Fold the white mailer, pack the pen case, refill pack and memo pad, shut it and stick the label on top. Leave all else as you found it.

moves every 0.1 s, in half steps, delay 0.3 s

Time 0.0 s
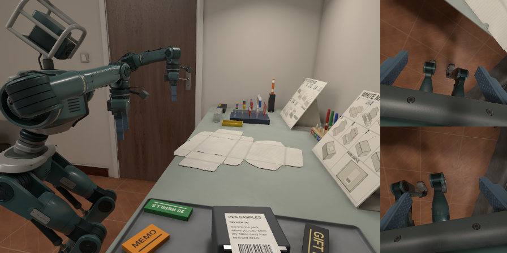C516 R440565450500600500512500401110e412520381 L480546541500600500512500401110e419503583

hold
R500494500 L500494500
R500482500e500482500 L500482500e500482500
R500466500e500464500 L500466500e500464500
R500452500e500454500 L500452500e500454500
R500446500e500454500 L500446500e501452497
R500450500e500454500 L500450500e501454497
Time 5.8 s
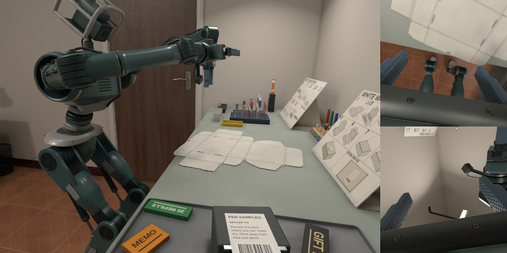C516 R534489473568493573427492567110e429507403 L521527518500600500477500403110e479484578

R559484438611534562500
R550514442607534565500e517490518
R539542451603534565500e518492519
R524564464597534567500e518490519
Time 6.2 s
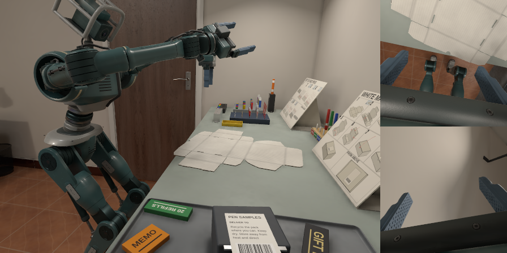C516 R549479461590482540465417544110e433504406 L521527518500600500477500403110e479484578

R509574474595534568500e515486519
R494568480595536564500e511484517
R486552476594540557500e507480514
R481540469587544549500e506480513
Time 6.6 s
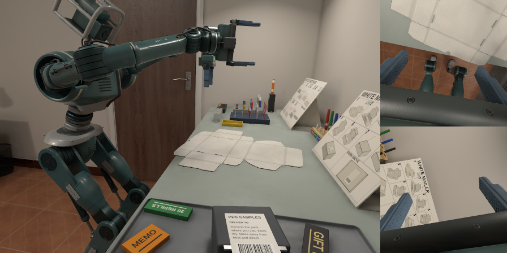C516 R554489454599508515510402485110e436503409 L521527518500600500477500403110e479484578

R479552466576548547500e506484513
R474570465563552549500e510490515
R467578467552554547500e510494515
R462574473542554544500e510496515
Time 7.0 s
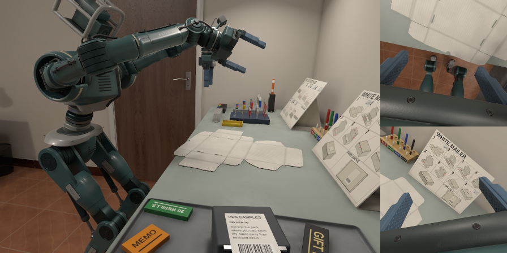C516 R551501448590543503529443423110e438499412 L521527518500600500477500403110e479484578

R458564478534552540500e510496515
R456554482529548536500e509496513
R457546486524544532500e508498512
R459536489519540528500e508498512
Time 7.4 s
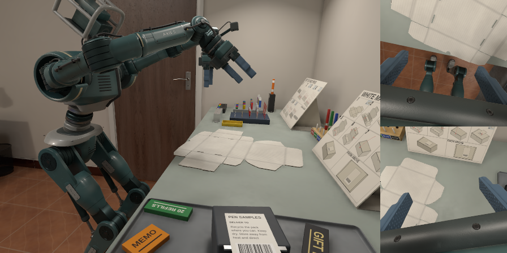C516 R543518441567574491502485401110e440497416 L521527518500600500477500403110e479484578

R463530492516536523500e506498508
R467524494514530520500e505496507
R473516496509524516500
R479512497506518513500
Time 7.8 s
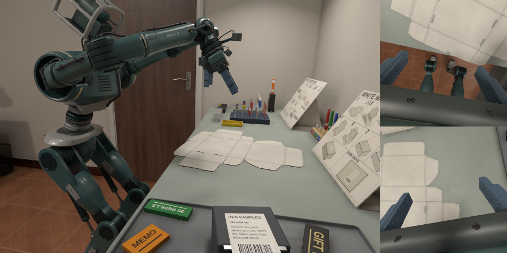C516 R534526439546588486474498403110e442497418 L521527518500600500477500403110e479484578

R486508497504512509500
R492504498
R497500499501502502500
R500500500
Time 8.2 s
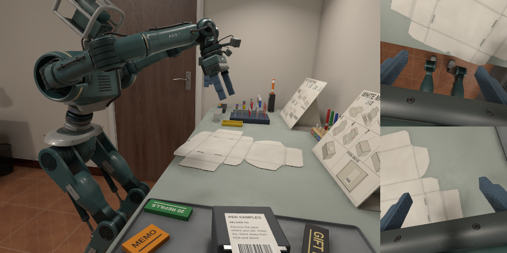C516 R529529438535592485460500408110e442497419 L521527518500600500477500403110e479484578

hold
hold
R500516500499500498482 L520510508492486496490
R500532500499500498463 L538518517486472490479
R500540500 L546524522483466490500
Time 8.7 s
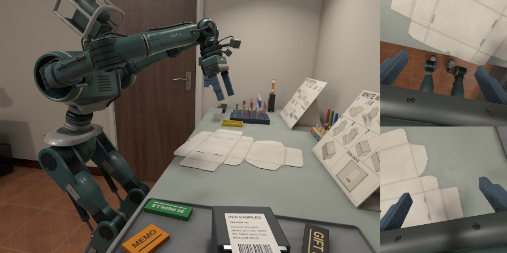C516 R529529438534593485460500409110e442497419 L521527518500600500477500403110e479484578

R500540500500500500460 L545522520483466490481
R500540500500500500462 L545522520483466490500
R500544500500500500460 L545522520483468490488
R500562500500500500462 L548524521483466490500
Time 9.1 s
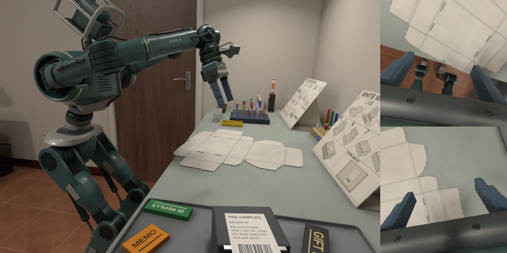C516 R529535438535593485459500409088e442500417 L529531521507599491496492400085e479487585

R502580499498500501460e499532491 L547522519483466490489e496512529
R501590497498500501462e500534493 L547522519483466490500e496510527
R500592500500500500460e500538493 L548524521482466488486e498514526
R500592500500500500462e499542496 L551538521483466490500
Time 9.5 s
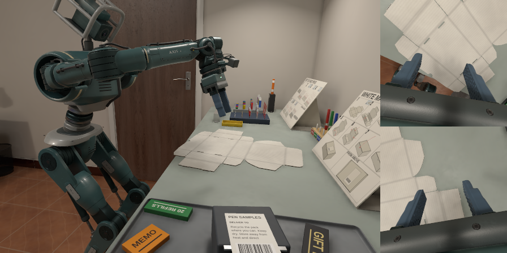C516 R529547438535593485459500409052e442506416 L539536526518597482520479404065e479491591

R500588500e502540499 L557550524483466490480
R500554500 L562564528483468490500
L566576530482468488478
L569580530482466488500
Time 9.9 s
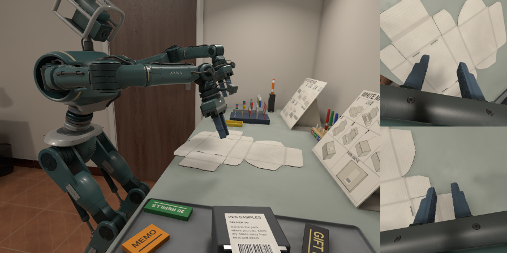C516 R529564438534593484459499409020e442513415 L548541529529593477538467414046e479493595

L569580530483466490478
L569580530483466490500
R500500500 L564574526485468489500e510542479
L540546516490480492500
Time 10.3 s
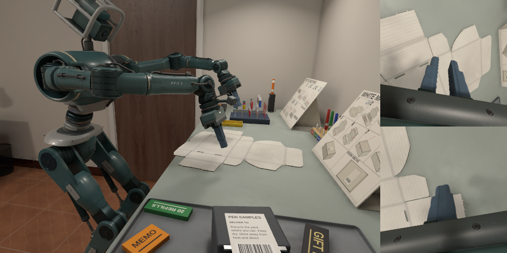C516 R529571438534593484459499409000e442516415 L564558536544586474556451433012e482505596

L515514504
hold
hold
hold
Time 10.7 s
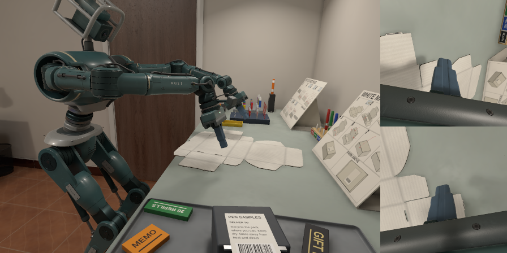C516 R529571438534593484459499409000e442516415 L575571541554581476564442449000e483512593

hold
hold
L499500498
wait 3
R502540503 L500540500501500502500
R503578505 L501580502502500503500
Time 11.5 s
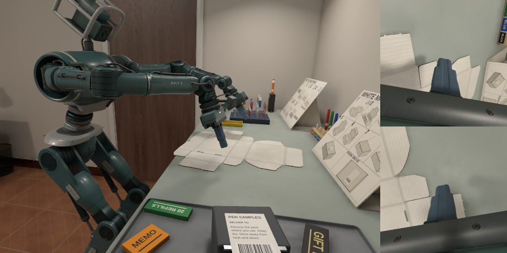C516 R529571438534593484459499409000e442516415 L575571541554581476564442449000e483512593

R503590505 L501594502503500505500
R503572505 L501576502502498503500
R501552504e504520509 L500556500
R500540500e502514506 L501542502
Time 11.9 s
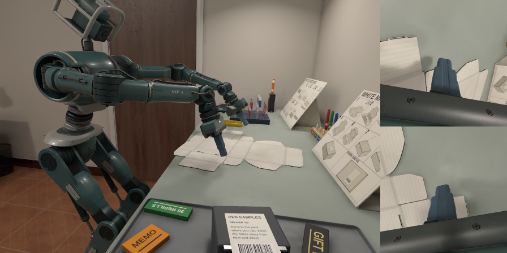C516 R530584438534593484459499409000e443522416 L575584541552582477565445448000e484519590

R500520500e498506501 L500522500
R500510500
hold
hold
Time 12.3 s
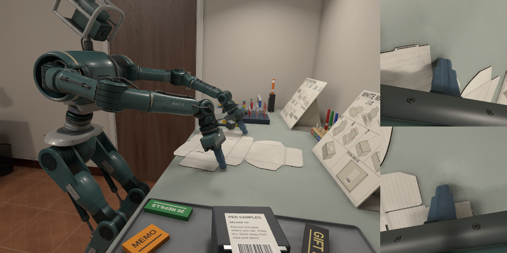C516 R530592439535592484459500409000e444525418 L575590541552582477565444449000e484523588

R496506501501496502500 L489512505500498500500
R489504502501492502500 L475504510498496497500e494474538
R485504503499492503500 L457504515499494498500
R485504503499490503500 L448504516501490502500
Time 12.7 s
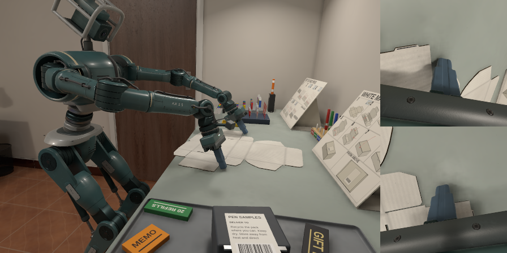C516 R530592439535592485460500408000e443525417 L575590541553581477565443449000e484523589

R487504502501490502500 L445506516501488502500
R487504502501490502500 L447506515501490502500
R487504502499488503500 L446508517501490502500e488478532
R487504502499488503500 L446508517502488503500
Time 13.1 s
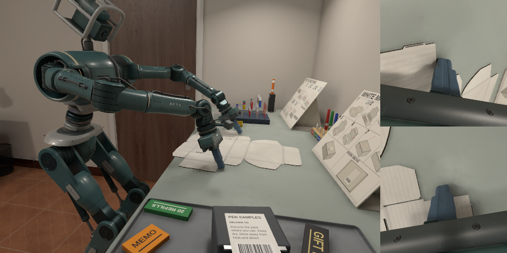C516 R528591440536592487467500406000e441525415 L566590544556580480567441454000e482516598

R487504502499490503500 L446508517501488504500
R488504501499490503500 L450508515499490503500
R493504500 L467508513
R494500502 L483504504502498503510
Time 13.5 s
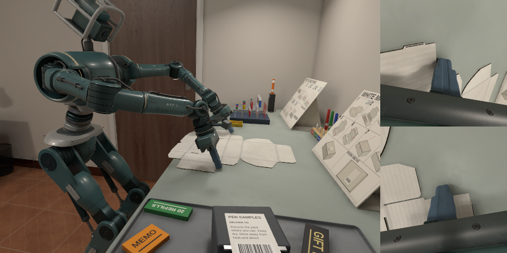C516 R525591440537592490474500403000e439525412 L555590547558580484570441460000e479512605

R488474518503500501500 L491478487502500511507
R480446538 L487448467500502517511
R460438559504500499500e491464487 L473434450497504524500
R439452573506500498500 L459444443497506531513
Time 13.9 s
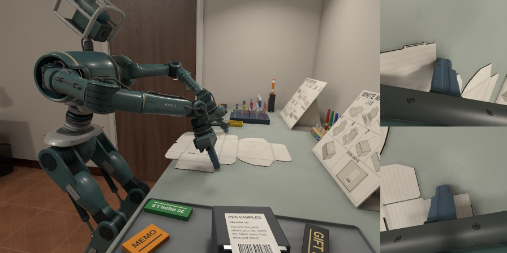C516 R523590441536593491477500403000e438524411 L551589547556582486573444461004e478511607

R428462579506500498500 L453452438498506536500
R426464580506500498500 L452456436498506536507
R426466582509500499500 L452466436498508536500
R427470584509500499500 L453480435496508537508
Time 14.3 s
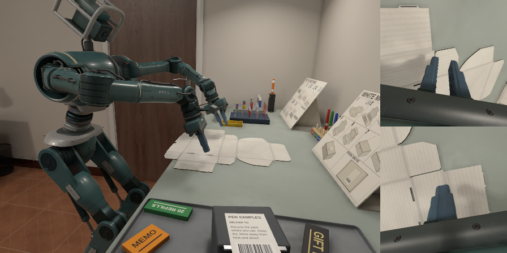C516 R512579456538592495477504403000e436519408 L543576535537591483582459460018e480505602

R428482583507500500500e512488511 L455494434496506537500
R426494587507500500500 L456500433498506536507
R425500588507500500500 L456500433498506536500
R426502590509500499500 L458500439497506534500
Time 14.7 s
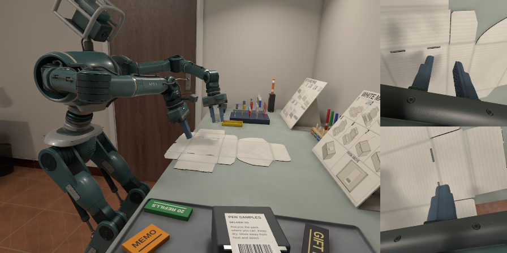C516 R496573473539592500477509403000e436517408 L533571521510597479588481456033e483505592

R426502590508500497500 L473500460497504521500e505508458
R432502581506500498500
R457502551504500499500
R486500519
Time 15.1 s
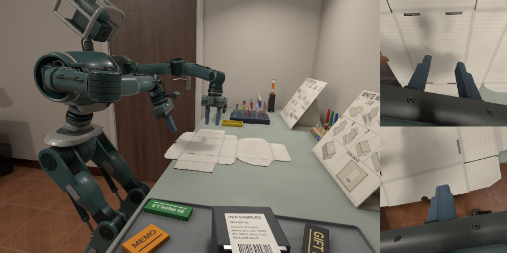C516 R480572492540591505477515404000e443518416 L525571509488597477588500452040e485509579

hold
hold
hold
hold
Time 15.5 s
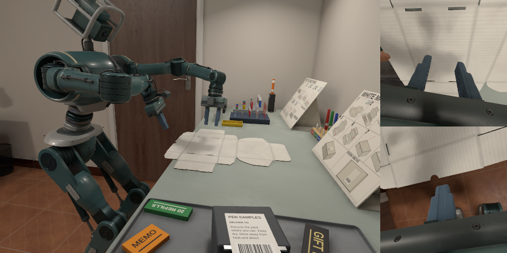C516 R474573499541591506477517404000e446519420 L525571509488597477588500452040e485509579

hold
L501502502
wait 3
R504530502497502485500 L496526473
R508558504494506470500 L492552450
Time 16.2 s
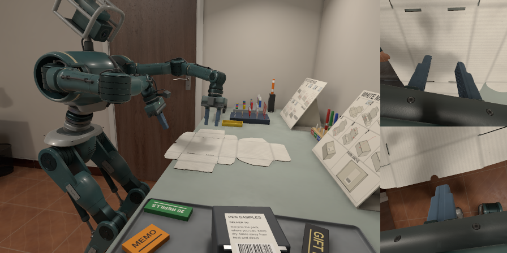C516 R474573499541591506477517404000e446519420 L525572509488597477588500452040e485509579

R507570507494506463500e513546530 L488566436
R507566507494506463500e512550535 L491560441
R506566508494506463500e511556541 L493556454
R512566507495506465500e507558542 L496550469
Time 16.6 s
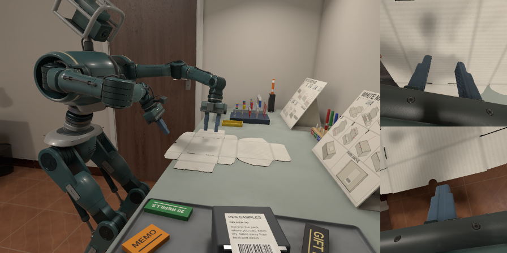C516 R475582499556583502477518404000e447526424 L524580501487597477588500452040e485514571

R528562505496504473500e503546532 L497544485
R540552502497502485500e500530517 L498538494
R530512499e501504504 L500528500
R514468500501500502500e504478492
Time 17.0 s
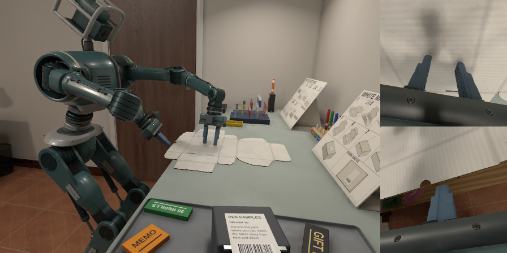C516 R479596501574567496477520405000e449537431 L523591494488597477588500452040e484520563

R511446498503500505500e504464485
R519444496502498506500e503460483
R530448494502498506500e500460483
R539450490502500506500e499458481
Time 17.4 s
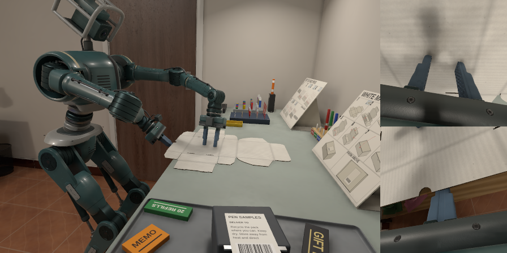C516 R482593501574567496477520405000e449535431 L523591494488597477588500452040e484521563

R550458488502500506500
R558472485502498506500
R564484483502498506500
R564496483502500506500
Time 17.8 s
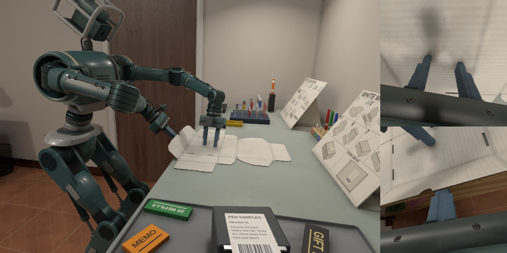C516 R488583500571570498477520405000e449527427 L523591494488597477588500452040e484521563

R562512484502500506500e499490496
R555524484502500506500
R536520490
R515508494
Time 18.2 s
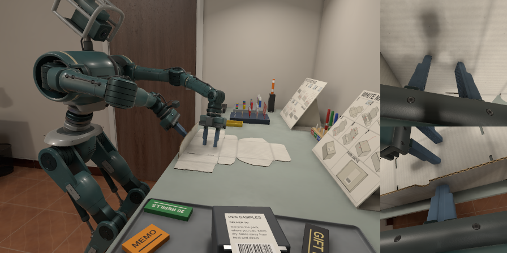C516 R500582497568574499477520405000e448524425 L523591494488597477588500452040e484521563

R494488499501500497500
R479470502
R468460500503500501500
R463456496506498505500
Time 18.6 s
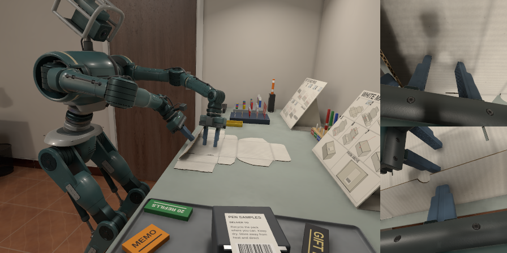C516 R502584496567575500477521405000e448524425 L523591494488597477588500452040e484521563

R458454492510496510500
R458458492510496515500e480466468
R474474494507498510500e488474482
R493492497e495492493
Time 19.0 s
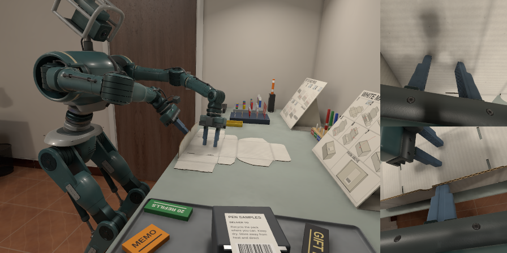C516 R494574496564576504478524405000e446520420 L523591494488597477588500452040e484521563

R502502499
hold
hold
hold
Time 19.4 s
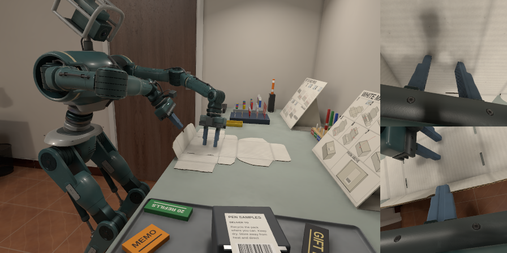C516 R490571495561579507478526406000e444517418 L523591494488597477588500452040e484521563

R504504499
R506504498
hold
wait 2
R511492466514498503512 L497508502500500500516
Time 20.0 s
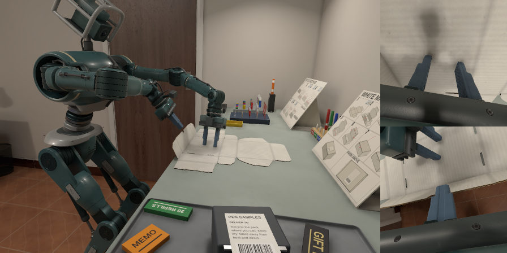C516 R491571495561579507478525406000e444517418 L523591494488597477588500452040e484521563

R519482432529494504523 L493492505500500500532
R522474415537494504500 L482488517
R518472420537494504524 L473490531500500500538
R519474422537494504500 L469500540
R520476423536492502515e416494451 L467504537500500500523e502486552
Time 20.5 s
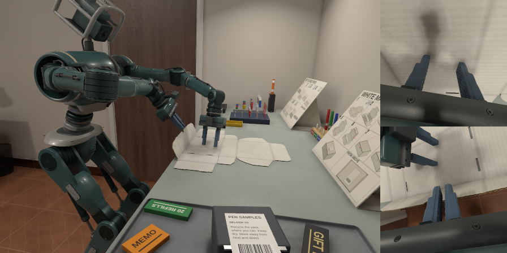C516 R493568486559578519479538410015e431518403 L522590494488597477588500452054e485519566

R523476431532492497500 L459502533e501482550
R528472445530490491508e467496484 L453500530e498482547
R532474459528488484500e465520488 L447502529e496484547
R538474467526488477507 L444504528e494486545
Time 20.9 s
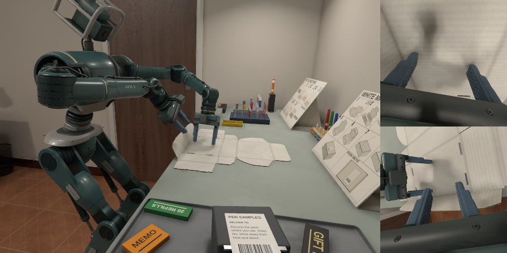C516 R498562469556571542483560422044e412517392 L515590502488597477588500452090e485516578

R538476471525488476500 L443502527
R538474474522488475507 L449502525
R538474474524488474500 L467502515
R538474474524488474507 L491502504500500500494
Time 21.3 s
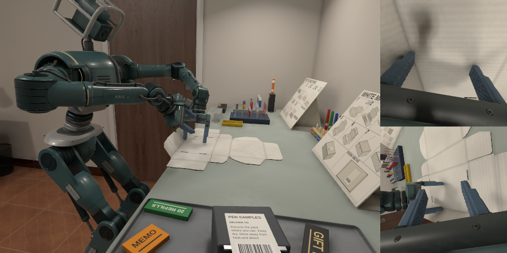C516 R505557460560554559497576435058e407523390 L504590508488597477588499453090e484512587

R540474473524488474500 L509504499
R540476477524488474506 L515506497
R540496487524488474500 L512510497
R540520495524488474506e538584552 L506512498499500498500
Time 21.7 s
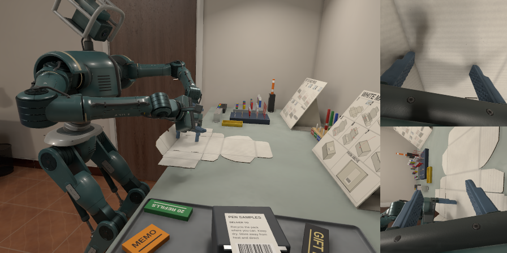C516 R514551454562531572516585449072e408534393 L498590510488597477588499453086e484512590

R541544503525488476500e547596572 L502508499497500485500
R537556508523490477500e548588581 L501506502492500471500
R523540509514494485500e532554558 L501506502491500465500
R509516503505500494500e510518522 L501506502491500462500
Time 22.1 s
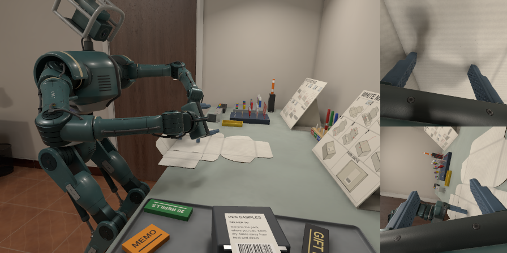C516 R521550451559509580534587465084e414546399 L500591510488597477588499453085e484513589

Re501502502 L501506502491500462500
L500504500491502462500
L500504500491502465500e496530519
L500504500491500465500
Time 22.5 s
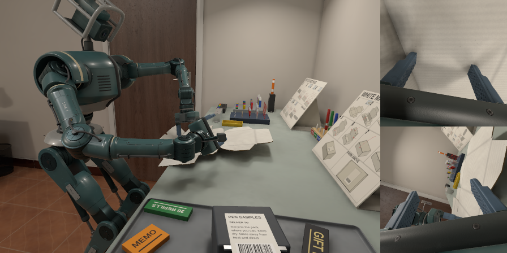C516 R526558452556493583545586477084e420558411 L500590510515595471584473454085e483507594

L503504501493500478500e497534514
L504506499497500492500
hold
hold
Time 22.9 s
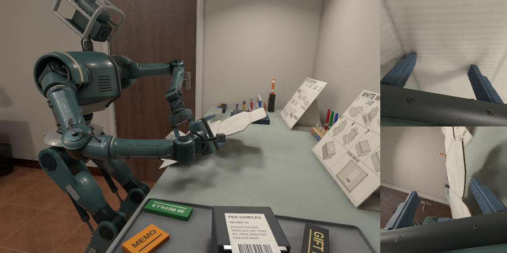C516 R526558452556493582545586476084e420558411 L499589510538586466574450456085e482512598

hold
hold
hold
R501500502
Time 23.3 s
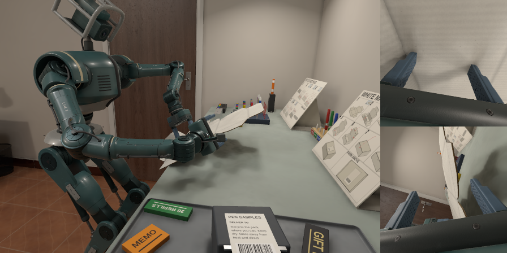C516 R526558452556493582545586476084e420558411 L499589510538586465574450456085e482512598

hold
R500500500
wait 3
R520500525e519508521
R539498551e539510539
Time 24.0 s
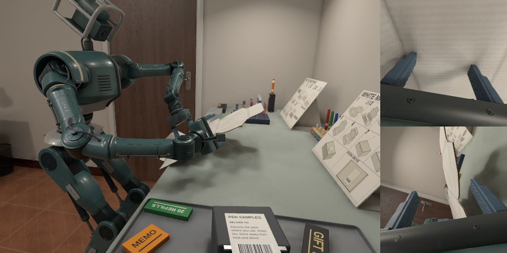C516 R526558453556493582545586476084e420558411 L499589510538586465574450456085e482512598

R548496564
R547498562499500503500
R547498562
R543496556500500500497
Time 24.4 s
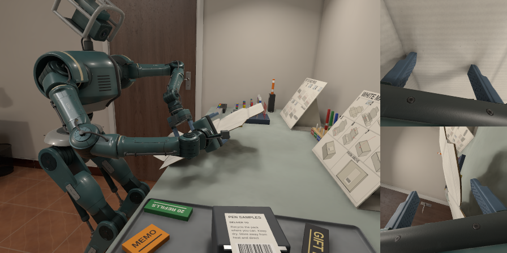C516 R531557459556493582545586477084e424559415 L499589510538586465574450456085e482512598

R516484538504496492500
R488470518509492484500
R474464508509492482500
R475466505508492480492 L506506498500500500496
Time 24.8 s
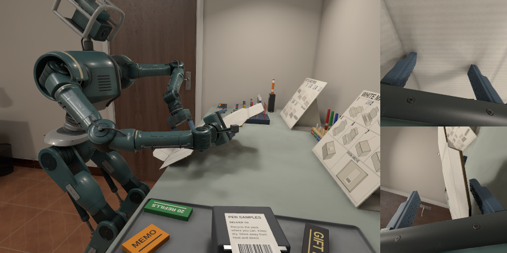C516 R539555473555491583546586478081e434558425 L499589510538586465574450456085e482512598

R481486504501492477500 L506508498502500511500e501510497
R491506504495494475494 L506510498506500523492e501512502
R495518503492494474500 L507512500506500530500e502512492
R494518502489494474493 L507514500507500532500
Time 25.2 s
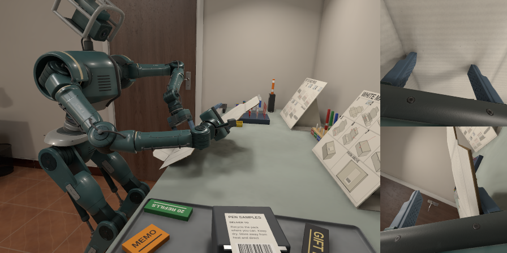C516 R534549474548480586560579485073e433560427 L499589510535587466576452455085e482513598

R494520502484490480500 L506516498508500533500
R494518502480488485493 L503518501511498534500
R494520502479486487500 L501520502510498532500
R493518500478486486495 L501522502508500533500
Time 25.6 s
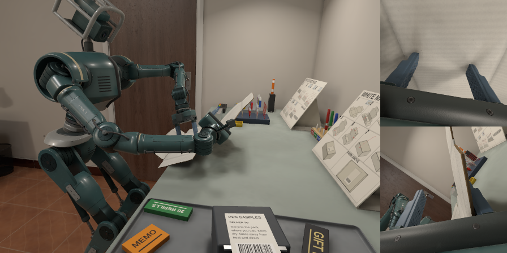C516 R533553474540480590574565482062e436560430 L500590510515594470584472453077e482513596

R488506501475486485500 L499524503509500535500
R485492503473488485494 L498524501510498532500
R483484504471488486500 L498524501507498522500
R482484505471488486494 Le503508486
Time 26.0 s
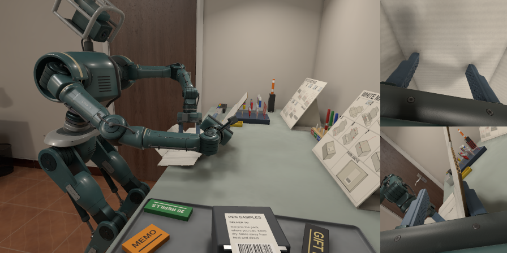C516 R531556475529491595582554480051e441554430 L500591510493597475588495452077e484516592

R481486504471488486500
R481488504471488486495
R483486504471488486500 L495522503
R486488507469490487495
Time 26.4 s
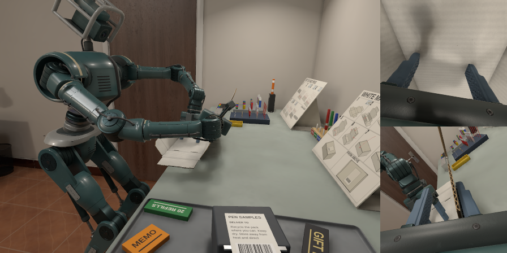C516 R527553476520510597589539477040e441549426 L501591510486596477588502453076e484517589

R483490511468492488500e495470475
R482490512469494490496
R483490511469494490500
R485492513467494491495
